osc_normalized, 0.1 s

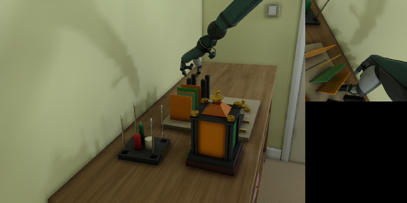R 523 -462 970, -12 -29 -95, 93 -37 0, 21, tips 15 22 124, 15 72 125, 6 44 74. Base. Camera 750 738 1353, -4 -92 -38, -100 6 -6

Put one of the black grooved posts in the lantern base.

[-0.097, -0.109, -0.004, -0.017, 0.012, -0.031, 0.56, 0.000, 0.000, 0.000, 0.000, 0.000, 0.000, 0.000, 0.000, 0.000, 0.000, 0.000, 0.000]
